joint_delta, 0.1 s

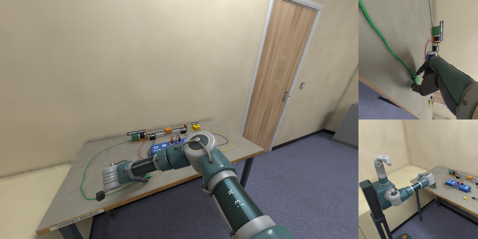R joints 96 6 -114 83 50 -87 62, 625 7 16, 11 -63 -77, 99 17 0, 16, tips 15 25 125, 15 69 125, 7 43 74, -10 40 67, -22 39 59. Torso joints 615. Base. Head -17 23. Camera 143 -28 523, 88 -27 -39, -29 -96 0

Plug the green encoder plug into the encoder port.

R500500500500500500500495t500505500i500495500m500500500r500500500l500499500 B500500500 E500499
